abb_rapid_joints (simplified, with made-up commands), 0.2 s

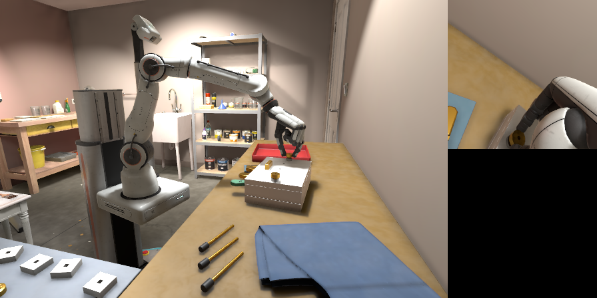R joints -33 10 97 -32 47 20, 609 323 120, -1 -2 -100, 98 21 -1, 10, tips 20 45 177, 22 88 179, 10 63 89, -14 60 80, -31 59 73. Torso joints 375. Base. Camera 931 -649 385, -54 81 -24, 84 55 -2
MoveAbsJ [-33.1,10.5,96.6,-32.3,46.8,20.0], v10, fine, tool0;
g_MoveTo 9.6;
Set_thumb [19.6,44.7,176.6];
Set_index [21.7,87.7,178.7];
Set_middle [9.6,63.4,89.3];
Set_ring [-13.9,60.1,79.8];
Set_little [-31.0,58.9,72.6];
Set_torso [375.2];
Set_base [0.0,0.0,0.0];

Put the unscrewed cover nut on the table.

MoveAbsJ [-29.6,9.9,97.2,-15.6,42.2,-3.8], v400, fine, tool0;
g_MoveTo 0.0;
Set_thumb [22.3,57.0,173.5];
Set_index [23.5,72.8,174.7];
Set_middle [9.5,63.4,89.1];
Set_ring [-14.0,60.4,79.3];
Set_little [-30.2,58.4,73.2];
Set_base [-0.1,-0.1,0.0];
